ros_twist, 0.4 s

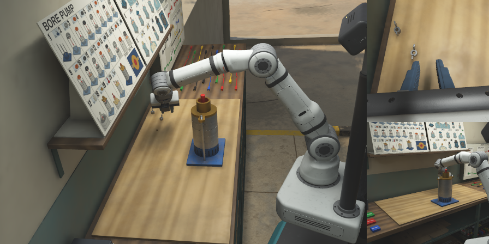R 668 120 81, 30 -49 -82, -84 -54 2, 28. Base. Camera -178 1280 871, 48 -71 -51, -86 -51 -9

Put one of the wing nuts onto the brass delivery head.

twist: {linear: {x: 0.109, y: -0.044, z: -0.042}, angular: {x: 0.05, y: 0.01, z: -0.38}}
gripper: {position: 0.028}
cmd_vel: {linear: {x: 0.000, y: 0.000}, angular: {z: 0.000}}
